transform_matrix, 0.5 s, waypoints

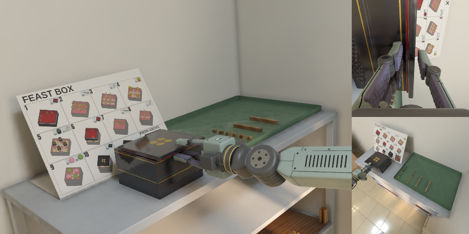R 751 432 111, 100 0 -5, 5 1 100, 23. Base. Camera 83 1056 458, 71 -65 -28, -69 -72 -10
matrix: -0.001 0.053 0.999 0.751 1.000 0.010 0.001 0.432 -0.010 0.999 -0.053 0.111; gripper: 0.023
base: 0.000 0.000 0.000

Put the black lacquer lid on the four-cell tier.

matrix: -0.004 0.067 0.998 0.732 1.000 0.005 0.004 0.432 -0.005 0.998 -0.067 0.120
